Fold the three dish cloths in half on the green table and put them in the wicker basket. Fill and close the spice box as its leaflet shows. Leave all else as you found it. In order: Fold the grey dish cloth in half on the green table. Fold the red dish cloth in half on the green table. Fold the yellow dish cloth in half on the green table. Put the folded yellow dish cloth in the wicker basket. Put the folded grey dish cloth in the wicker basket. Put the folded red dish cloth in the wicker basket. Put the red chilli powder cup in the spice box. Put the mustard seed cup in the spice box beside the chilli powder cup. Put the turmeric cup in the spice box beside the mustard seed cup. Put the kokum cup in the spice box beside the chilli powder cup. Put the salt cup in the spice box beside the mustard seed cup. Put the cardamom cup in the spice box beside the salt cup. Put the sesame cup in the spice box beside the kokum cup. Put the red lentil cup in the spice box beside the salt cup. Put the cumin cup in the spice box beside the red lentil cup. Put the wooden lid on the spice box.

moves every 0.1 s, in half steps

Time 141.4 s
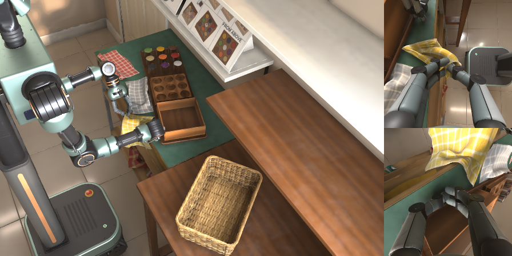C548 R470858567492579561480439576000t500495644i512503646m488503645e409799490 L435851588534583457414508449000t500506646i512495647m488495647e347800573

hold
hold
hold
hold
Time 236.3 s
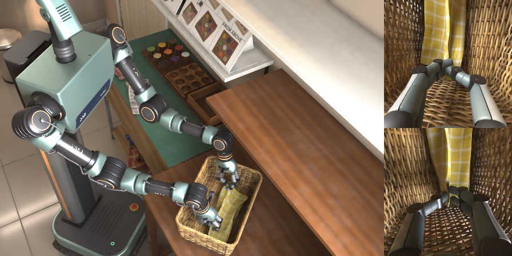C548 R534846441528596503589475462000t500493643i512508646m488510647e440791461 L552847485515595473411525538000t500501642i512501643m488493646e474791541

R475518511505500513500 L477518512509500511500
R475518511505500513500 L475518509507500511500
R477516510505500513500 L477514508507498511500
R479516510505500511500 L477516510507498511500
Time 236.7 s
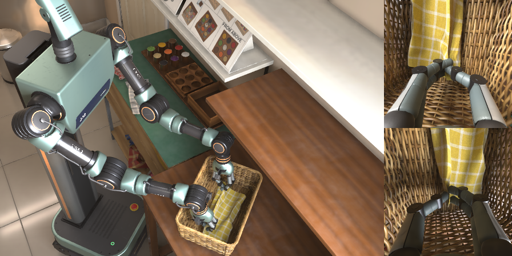C548 R529851443519598507591485462000t500493643i512508646m488510647e440791461 L547851487507597478409515538000t500501642i512501643m488493646e474790541

R479514508505500509500 L479512508507500509500
R481510508503500508500 L481512508505500507500
R487504505 L487504505504500504500
L494500503
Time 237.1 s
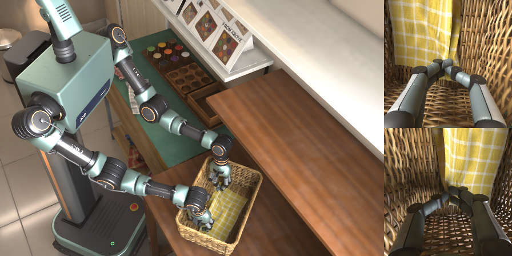C548 R525854444514599509592491461000t500493643i512508646m488510647e440791461 L544854489502598482408509538000t500501642i512501643m488493646e474790540

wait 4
R498498500 L498498500
hold
hold
hold
R496498500t500509496i500492497m500490496 L496498502t500481487i500512493m500522488
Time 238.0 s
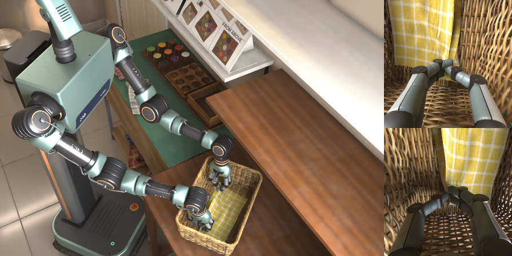C548 R525854444514599509592491461000t500493643i512508646m488510647e440791461 L544854488502598483408508538000t500501642i512501643m488493646e474790540

R494498501t500502499i500498499m500495498 Lt500492495i500503498m500512494
R494496503t500491501i500507500m500505499 L494496501t500512502i500486503m500495499
R494496503t500492502i500506501m500504500 L494494503t500511504i500488504m500496501
R496494502t500484502i500513501m500512500 L494494503t500521504i500482503m500486500
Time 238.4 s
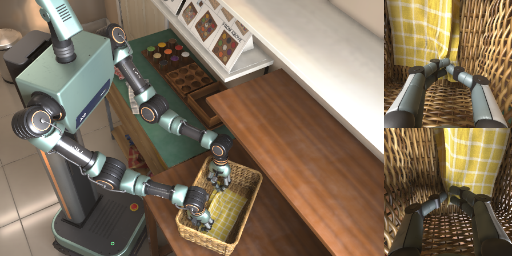C548 R524854444514599509592491461008t500487644i512512646m488513646e439792461 L543853488502598483408508538000t500508643i512493645m488490646e474790540

R496492502t500493501i500506501m500505501 L496494504t500510503i500492502m500493501
R498490502t500491500i500509500m500509500 L498490502t500512500i500488500m500489500
R500488502t500497500i500504500m500504500 L500486500t500503500i500495500m500497500
R502480500t500494500i500507500m500507500 L502482498t500507500i500491500m500492500
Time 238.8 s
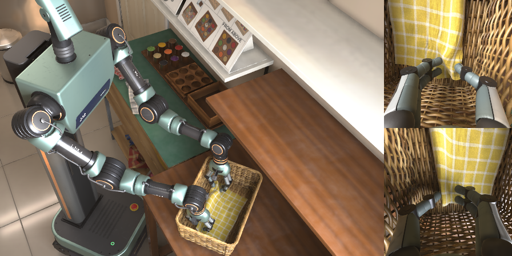C548 R524852444514599509592491461028t500477645i512522647m488521646e439792461 L543852489502598483408508538025t500522645i512480646m488480647e473790540

R504474498 L504476498498500500500t500505500
R508468497501500494500i500503500 L508468499494500495500i500495500
R511460495499498490500 L512460497489502493500
R509456495498498486500 L510454497485502490500
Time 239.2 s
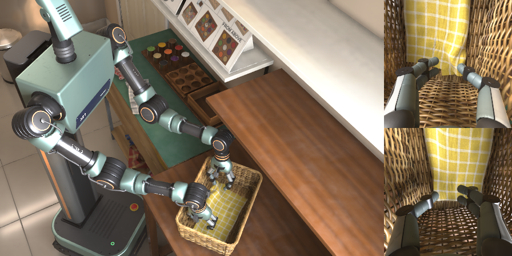C548 R526847444516598509592488461035t500473645i512526647m488526647e440792461 L545847488504598480408511538035t500527646i512475647m488474647e473791540

R508454497498500482500 L508454499483502488500
R504456498500498478500 L504458500479502488500
R500462500501496476500 L500462502477504485500
R496468500501496472500 L498468504478506481500
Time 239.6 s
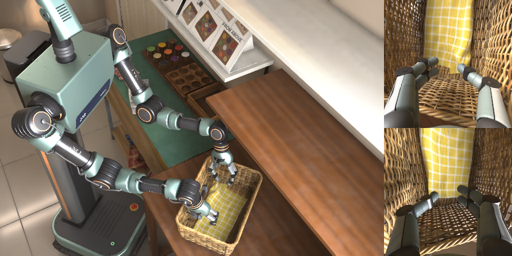C548 R528837443532594509589473463036t500473645i512526647m488526647e435796463 L547837487513592464411527537036t500527646i512474646m488474647e469796544

R496470500503494470500 L498470504476506481500
R494472499504494468500 L498472504474506481500
R494472499502494468500 L498472504474506479500
R494470501502494468500 L496470504476508479500
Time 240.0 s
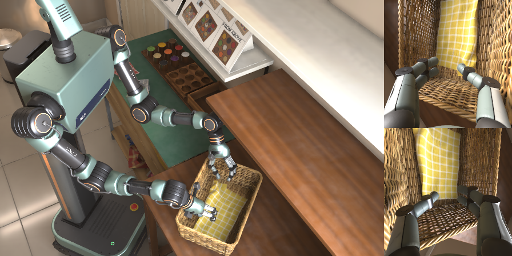C548 R528830443552584512582454466036t500473645i512526647m488526647e426802464 L547831487524582447418546535036t500527645i512474646m488474647e462802550

R492466503502492468500 L491466505476508477500
R479464506502492468500 L481464508476508477500
R469464511501492470500 L470464513478508479500
R462468514502492478500 L464468516483508486500
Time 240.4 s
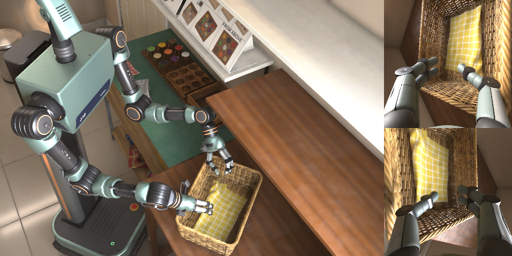C548 R525824444568571516572438470036t500473645i512526647m488526647e414808464 L544824488531568434428562530036t500527645i512474646m488474647e454807557

R460476516503492488500 L462476518489506495500
R458484517506494499500 L460484518494506503500
R456488517508496505500 L456488519497504510500
R458490517509496509500 L456490519501504512500
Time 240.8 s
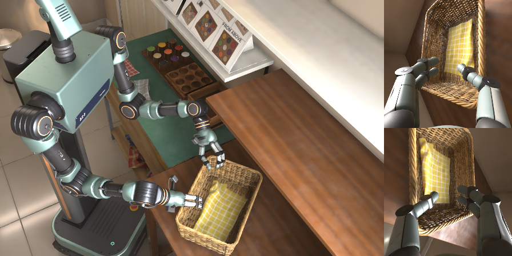C548 R516819448571566522570435471036t500473645i512526647m488526647e406810464 L535819493529563428430565529036t500527645i512474646m488474647e448810562

R460492518507498509500 L460492518501504510500
R475496511504498504500 L475496509499502506500
hold
hold
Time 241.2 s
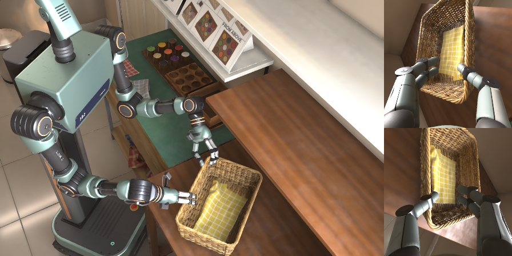C548 R510818450569568525573438470036t500473645i512526647m488526647e404811464 L529818495525564427427562530036t500527645i512474646m488474647e446811564

L500500500
hold
hold
R513500493498502496500t500501500i500499500m500499500 L513500493500500496500t500498500i500502500m500502500
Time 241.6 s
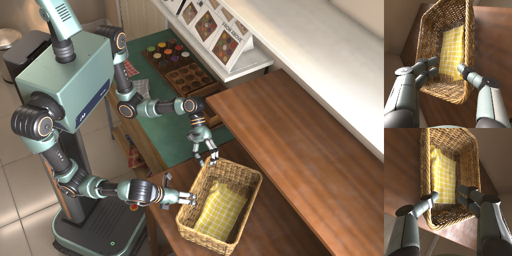C548 R510818450568568526573438470036t500473645i512526647m488526647e404811464 L529818495525564427427562530036t500527645i512474646m488474647e446811564

R530502487495504493500 L528502485499498492500t500494498i500504499m500505499
R540506482493504493500 L537506478499498490500t500499500i500501500m500501500
R542510483493504493500 L539512478499498490500
R540514484492504497500 L541514478501496494500
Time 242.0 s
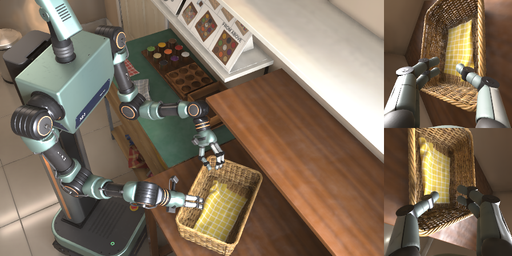C548 R518820446572566521569434471034t500474645i512525647m488525647e408810464 L537820491529562427431566529031t500525645i512476646m488476646e450809561

R538516486494506503500 L536516482506494499500
R538522484496506514500 L536520482513492507500
R536528486500508522500 L534528484519492514500
R527530491499508528500 L526530487522492519500
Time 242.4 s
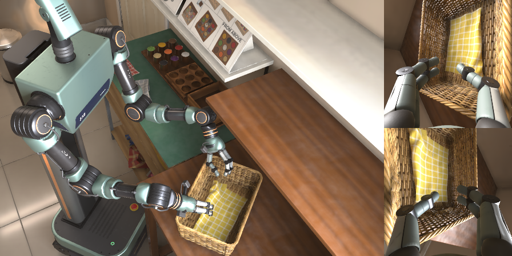C548 R527825443567573516573439469034t500474645i512525647m488525647e418806463 L545825487530569434427561531033t500526645i512476646m488475647e457806555

R517530496499508530500 L515530494524490521500
R506528499497508530500 L504528498524492519500
R500526502497506530500 L498528500522494519500
R498524502497506528500 L498526500520494518500
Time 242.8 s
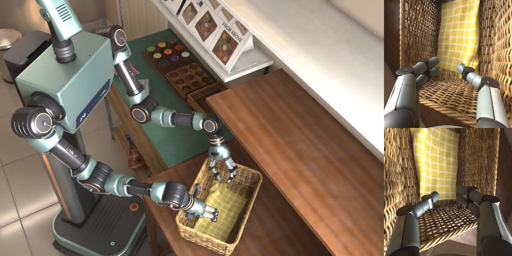C548 R529832442552585512582455466034t500474645i512525647m488525647e428801463 L547832486523582448418545535033t500526645i512476646m488475647e464801548

R500524502495506526500 L500524500520494516500
R502524502495506526500 L500522498520496516500
R500520502497504524500 L500520498519496514500
R500516502498504520500 L500516500515496512500
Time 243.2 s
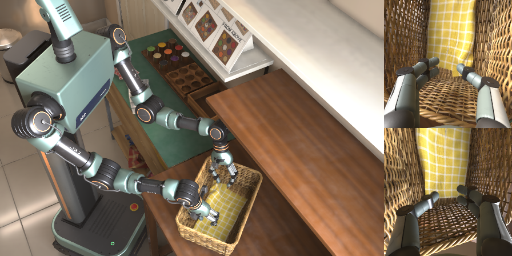C548 R529838442532594508589473463034t500474645i512525647m488525647e435796463 L547838486512592463411527538033t500526645i512476646m488475647e470795544

R500514502498504516500 L498512500511496509500
R498506502499502510500 L498506502507498507500
hold
L498498502
